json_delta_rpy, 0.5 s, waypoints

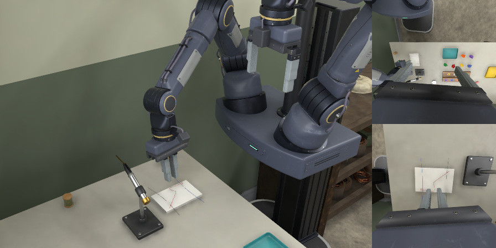R 498 85 866, -4 17 -99, 97 23 0, 15. L 351 276 1210, 0 0 -100, 0 100 0, 110. Camera 926 882 1567, -44 -74 -51, -86 51 0

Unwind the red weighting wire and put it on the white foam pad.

{"right": {"position": {"x": -0.1, "y": -2.6, "z": 41.2}, "rotation": {"roll": 0.0, "pitch": 0.0, "yaw": -0.6}}, "left": {"position": {"x": -0.3, "y": 0.2, "z": 0.1}, "rotation": {"roll": 0.1, "pitch": -0.1, "yaw": 0.0}}}
